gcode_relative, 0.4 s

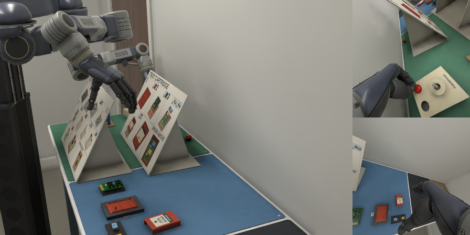R 392 -330 322, 0 0 -100, 100 0 0, 96, tips 15 -12 123, 21 106 124, 4 106 125, -13 107 122, -28 104 102. L 303 500 78, -8 4 -100, -68 73 8, 0, tips 13 -47 122, 20 -51 125, 3 -47 124, -10 -43 56, -22 -42 51. Base. Camera 738 -1358 666, -16 93 -34, 99 15 -4

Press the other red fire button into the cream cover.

T2 G91 G1 X0.0 Y0.0 Z0.0 A0.0 B0.0 C0.0 S62.4
T2 M100 (thumb) -3.3 66.4 7.6
T2 M100 (index) -4.3 -53.8 1.4
T2 M100 (middle) -0.2 -5.4 -39.7
T2 M100 (ring) 0.3 2.7 9.6
T2 M100 (little) 0.6 2.0 5.0
